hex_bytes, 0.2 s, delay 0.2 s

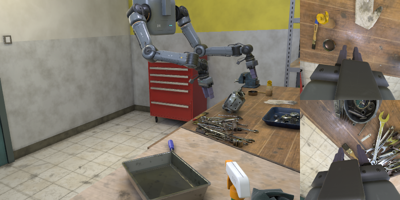R 357 415 1707, 27 96 2, 39 -9 -92, 43. L 769 364 2061, 26 96 -11, -56 6 -83, 22. Base. Camera 1317, -1 24 97, 100 4 0

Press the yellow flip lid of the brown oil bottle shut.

72C7CB8738BB7115CF8C297F6EB8B484D8E5771FFF800800800
